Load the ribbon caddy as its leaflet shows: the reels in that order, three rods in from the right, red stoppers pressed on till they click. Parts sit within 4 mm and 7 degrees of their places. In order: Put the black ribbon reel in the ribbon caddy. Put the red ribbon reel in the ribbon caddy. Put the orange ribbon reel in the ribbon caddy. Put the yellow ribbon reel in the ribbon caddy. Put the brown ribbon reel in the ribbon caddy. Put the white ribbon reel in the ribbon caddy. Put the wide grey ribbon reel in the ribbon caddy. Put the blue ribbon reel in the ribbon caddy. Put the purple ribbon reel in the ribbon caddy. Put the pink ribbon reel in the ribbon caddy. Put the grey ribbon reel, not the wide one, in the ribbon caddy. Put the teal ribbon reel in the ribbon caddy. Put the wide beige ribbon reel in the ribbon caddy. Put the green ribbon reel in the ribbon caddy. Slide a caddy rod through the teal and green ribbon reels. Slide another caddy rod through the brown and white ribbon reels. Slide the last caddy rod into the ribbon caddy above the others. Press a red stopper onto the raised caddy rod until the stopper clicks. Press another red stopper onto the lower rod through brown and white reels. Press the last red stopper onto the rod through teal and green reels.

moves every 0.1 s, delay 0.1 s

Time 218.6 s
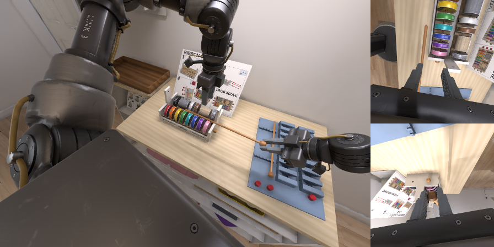C550 R579616319448568551447521418021e642549230 L529595361499600500560501580040e470507360 E540550

R552516484497504503500 L551512517500504499500e551514494
R552515483496505502500 L551513517501505499500e551517492
R553516483496505502500 L552514517501505499500
R553516484496504502500 L552514517501505500500
R552517484497504502500 L550513516500505500500
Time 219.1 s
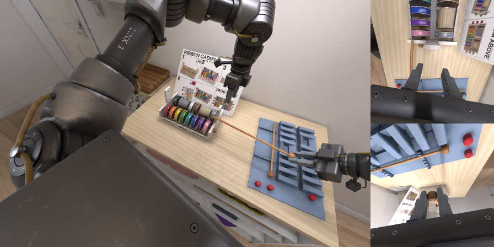C550 R606624311449569551440514421021e647552216 L555602370499600499566501575040e497515354 E540550

R552516483497504502500 L546512515501505499500
R553516483496505502500 L536510512501504499500
R552515484496505502500 L524507508
R552515484496505502500e500504497 L512504505
R551516484497504502500e499502502
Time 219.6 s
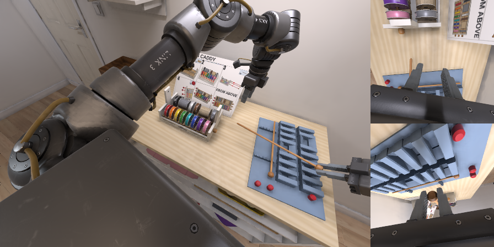C550 R630631303450570551434507425021e647555211 L571606375500600499570501571040e515524345 E540550

R550515484497504502500e500505506
R547514485497504502500 L499500500500501500500
R537511489497503501500 L500500500
R525508492498502501500
R513503496
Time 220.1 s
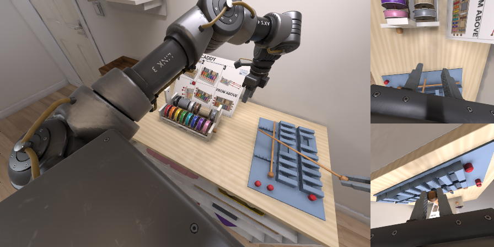C550 R653638296450571550430501429021e647558214 L571606375500600500571500571040e516525344 E540550

hold
hold
hold
hold
B500500505
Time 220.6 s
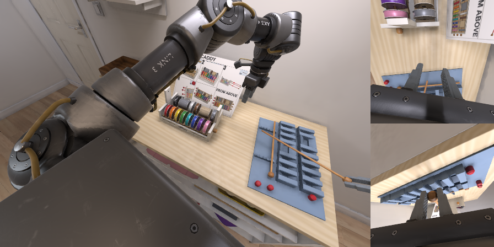C550 R655639295450571550429500429021e647559215 L572606375500600500571500571040e517525344 E540550

B500500518
R499500502 L498500501 B500500536
R497500503 B500500551
B500500559
R498499502 L497500502 B500500558
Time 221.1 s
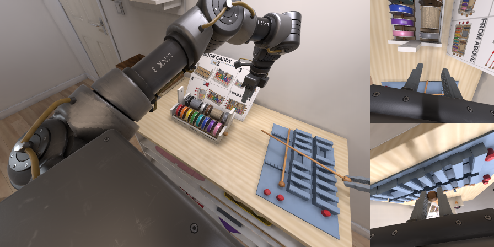C550 R655639296450571550429500429021e646559212 L571606375500600500571500571040e519525344 E540550

R500499500 B500500552
B500500538
R501500498 L502499498 B500500518
R501500497
R502500497 L503500497
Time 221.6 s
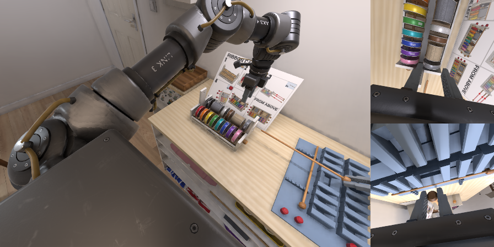C550 R655639295450571550429500429021e647559215 L571606375500600499571500571040e517524344 E540550

R501500498
hold
hold
hold
hold
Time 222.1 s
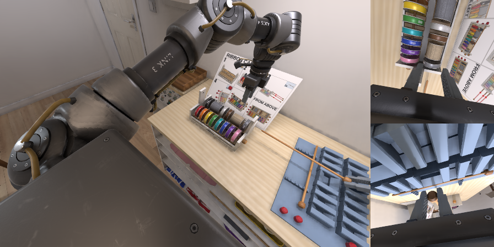C550 R655639295450571550429500429021e647559214 L572606375500600500571500571040e517525344 E540550

hold
R500509500
R499517501
R495520505
R492515509500500500500
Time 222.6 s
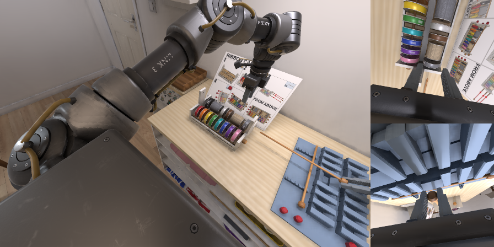C550 R655643296450571550429500429021e646561216 L571606375500600500571500571040e517525344 E540550

R490509511
R489503511
R492500507
hold
hold
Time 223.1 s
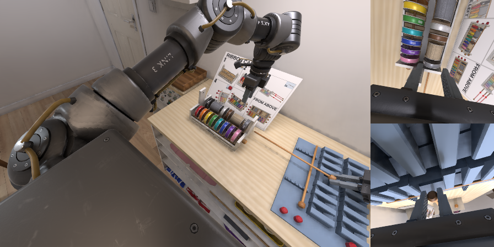C550 R650647300450571550429500429021e645564219 L571606375500600500571500571040e517525344 E540550

hold
hold
R499500503
R497500507
R495500509
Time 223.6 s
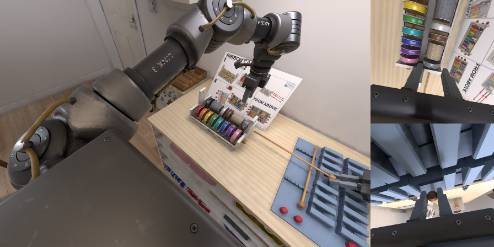C550 R650647301450571550429500429021e645565220 L571606375500600500571500571040e517525344 E540550

R494500509
R492500510
R489500511
R488499512
R488499511
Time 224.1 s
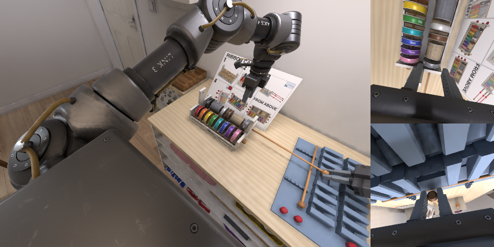C550 R646647306450571550429500429021e644565223 L571606375500600500571500571040e517525344 E540550

R492500507
R496500503
hold
hold
hold
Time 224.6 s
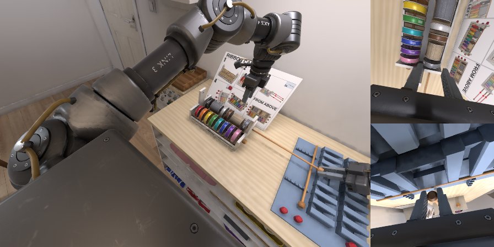C550 R643647308450571550429500429021e643566224 L571606375500600500571500571040e517525344 E540550

R491499507 L500500500500502500478
R482498515500501500500 L500499499500504500500
R476498520 L501499499500508500500
R474498522499501499500 L501498498500511500500
R471499525 L503498497500515500500
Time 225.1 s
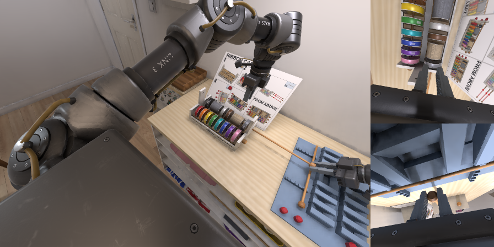C550 R635646315451571550429500430021e642566227 L572606375500600500578501563018e517524343 E540550

R469499529 L503498496500517500500e502500498
R468500531 L503498497500518500500e502500498
R467500532 L503498497500518500500
R467499533 L503497497500519500500e501501498
R467499533e484502527 L503497496500519500500
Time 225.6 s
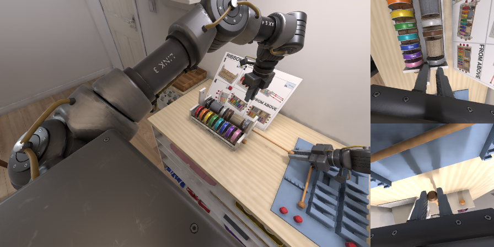C550 R621646329451572550429500430021e638568236 L573605373500600500592501539018e518524342 E540550

R468499533e482502527 L503498496500519500500
R467500532e481503528 L503498496500519500500
R467500532e480504527 L503498496500519499500e501498500
R468500531e478504527 L503498496500518500500e501500499
R472499528 L502498497500517500500e502500498
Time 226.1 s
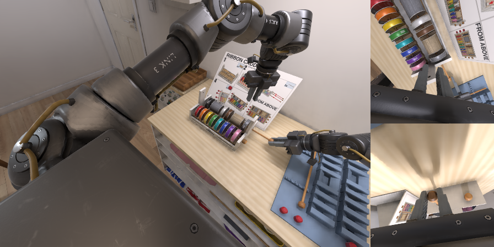C550 R604646346451572550429500430021e629569251 L575603371500600500600500506018e519523341 E540550

R476500524 L503498497500516500500
R482500518 L502498498500512500500
R486499513 L501498498500509500500
R489499511 L501499499500505500500
R489499511 L501499499500503500500
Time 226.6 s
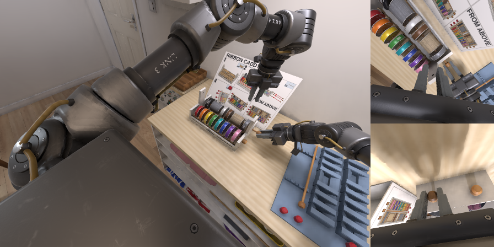C550 R593646357451572550429500430021e618571262 L576603370500600500599500483018e520522340 E540550

R489500510 L500500499500502500500
R491500509
R495500505
hold
hold
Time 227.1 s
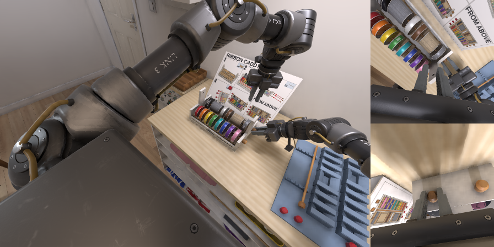C550 R590646360451572550429500430021e614571265 L576603370500600500598500482018e520522339 E540550

hold
hold
R499500500500500500515
R499500500500500500513
hold
hold
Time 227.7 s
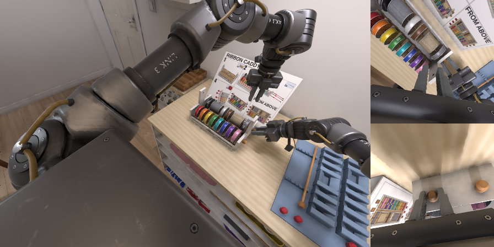C550 R590646360451572550429500430032e614571265 L576603370500600500598500482018e520522339 E540550

R504499496
R511499489
R515493486501500498500
R512482488502500494500
R503473489504500489506
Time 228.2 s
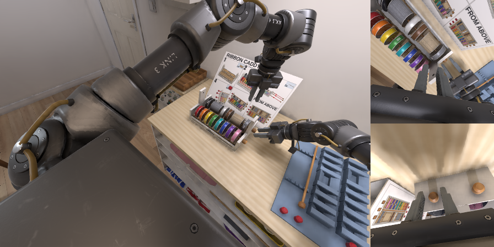C550 R593645357452572550428501430034e619570262 L576603370500600500598500482018e520522339 E540550

R491469486505500485500e521465484
R481468480505499484500e518463485
R474467475504499485500
R470468472503499487500
R468468471503500489500
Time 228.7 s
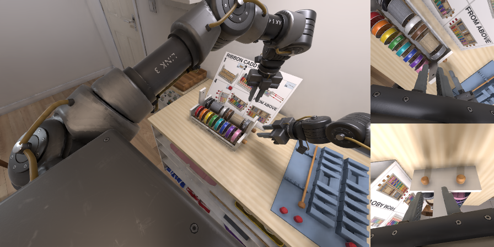C550 R588630348470577556432523431040e628555254 L576603370500600500598500482018e520522340 E540550

R468470470503500490500
R467470470503499489500e493466504
R467470470503499488500
R467470470503499487500
R468470471503500486500
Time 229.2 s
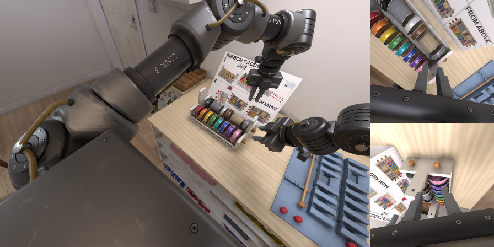C550 R571613332487578561439542433040e625534255 L576603370500600500598500482018e520522340 E540550

R469471473503500486500e459450524
R474477477503500488500e457454521
R481483482502500491500
R488490489500500495500
hold
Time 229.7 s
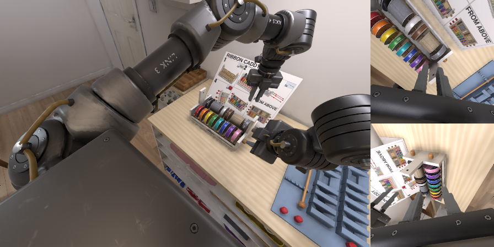C550 R559601320502575566449557436040e608515263 L576602370500600500598500482018e520522339 E540550

R500499499500500499500
hold
hold
hold
hold
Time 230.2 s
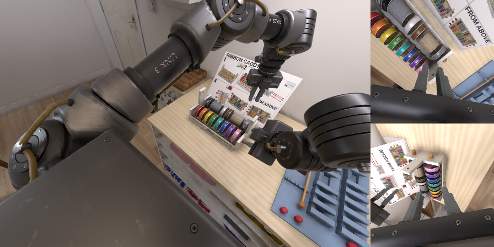C550 R558600319503575566450558435040e607514263 L576603370500600500598500482018e520522339 E540550

R499500500
R499500500
R499500500
hold
hold
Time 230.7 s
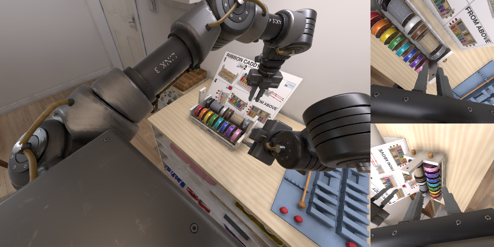C550 R557600319503576565450558435040e606514264 L576603370500600500598500482018e520522339 E540550

hold
B500500497
B500500486
B500500471
L502499498 B500500458
R502500498 L503499498 B500500446
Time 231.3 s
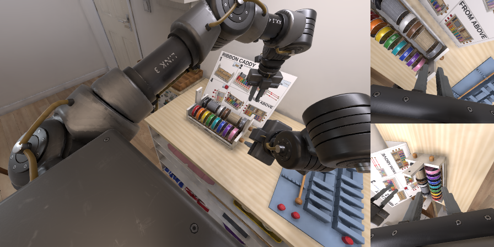C550 R558600319503576565450558435040e607514263 L576603370500600500598500482018e520522339 E540550

R502500498 L503500498 B500500437
B500500431
B500500429
R500499499 L500499499 B500500429
B500500433
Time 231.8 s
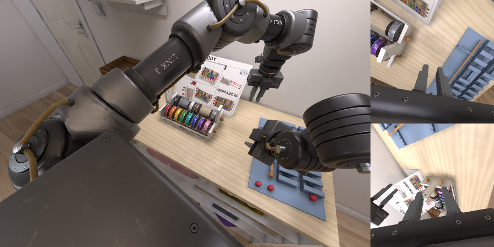C550 R558600319503576565450558435040e606514263 L577603370500600500598500482018e520522339 E540550

B500500441
R499500500 B500500451
R498500501 L498500501 B500500463
L497500502 B500500477
R498500501
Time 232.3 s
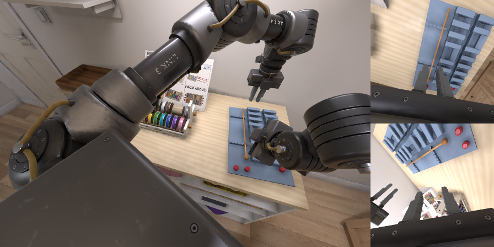C550 R557600319503575566450558435040e606514263 L577603370500600500598500482018e521522339 E540550

L497500502
R498500501 L498500501
hold
hold
hold
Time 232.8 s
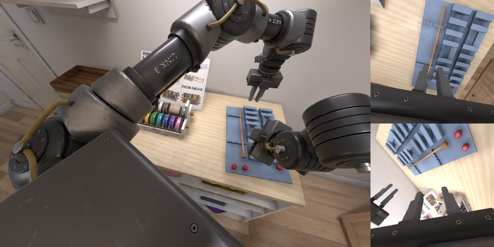C550 R557600319503576565450558435040e606514264 L576603370500600500598500482018e520522339 E540550

hold
hold
L500511500
L501523499e502518506
L502538499e503529509
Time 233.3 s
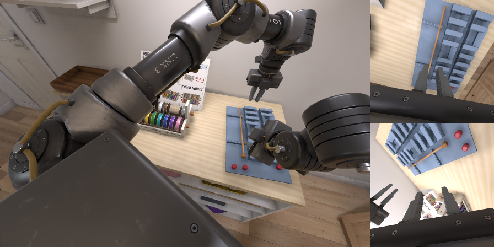C550 R557600319503576565450558435040e606514264 L576605370500600500598500482018e520525341 E540550

L502547500e504535509
L502554500500501500500e505539507
L502556499e506541504
L503553498
L503549498
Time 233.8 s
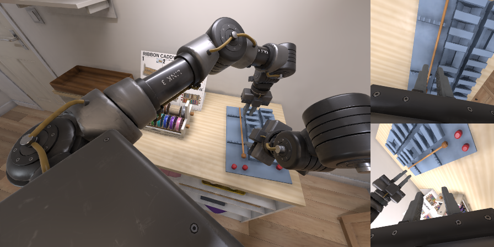C550 R557600319503576565450558435040e606514264 L577627369500600500598500481018e523540343 E540550

L502539498e506533496
L501527499e503524496
L500513500e501511498
Le500503499
L500500500
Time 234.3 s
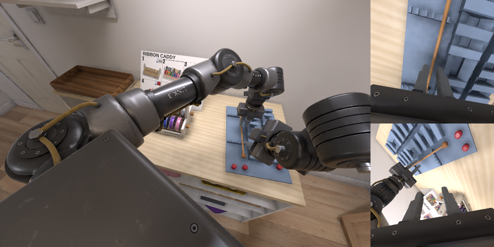C550 R557600319503576565450558435040e606514264 L578645369500600500598500481018e525554341 E540550

hold
hold
L501508500
L501516499501501499500
L501521499
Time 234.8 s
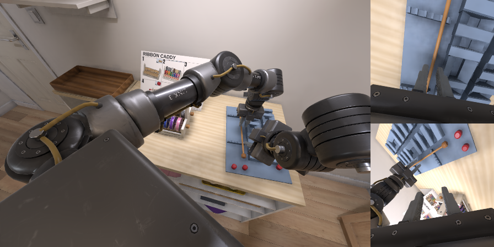C550 R557600319503576565450558435040e606514264 L578648369500600500598500480018e526557341 E540550

L501519500500500500500
L500516500
L500511500
hold
hold
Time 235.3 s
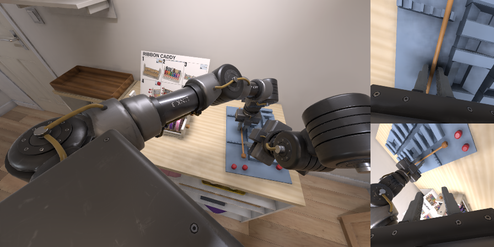C550 R557600319503576565450558435040e606514264 L578655369500600500598500480018e527562338 E540550

hold
L500500499500500500482
hold
L500500500
hold
hold
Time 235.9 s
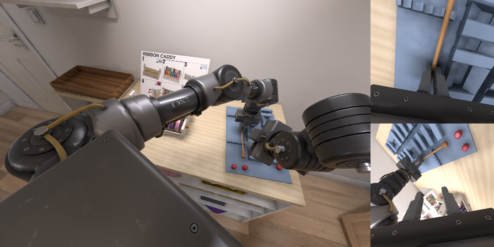C550 R557600319503576565450558435040e606514264 L578655369500600500598500480007e527563338 E540550

hold
L500494500
L500484500
L499474500500498500500
L498469499500493500500
L496467498500488500500
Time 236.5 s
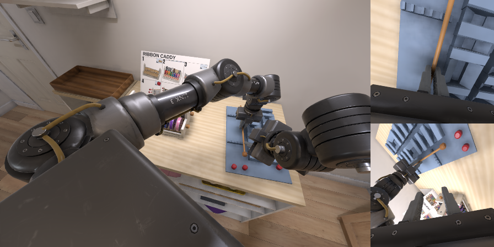C550 R557600319503576565450558435040e606514264 L578648369500600500598500482007e525556341 E540550

L492467497500483500500
L486468496500481500500
L481469495499480500500
L476470493499480500500e470475523
L471472491499480500500e467471522
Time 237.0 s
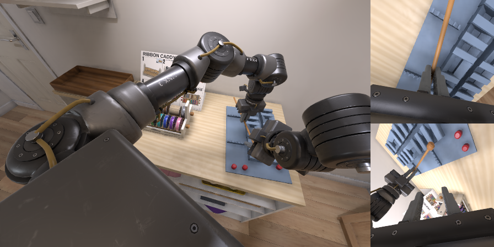C550 R557600319503576565450558435040e606514264 L572632367501600501599499513007e514543351 E540550

L465474488500480500500e463468521
L459476486499480501500e460472520
L454479485499480501500e457473518
L451482485499480501500e455478517
L450484484499480501500e454481515
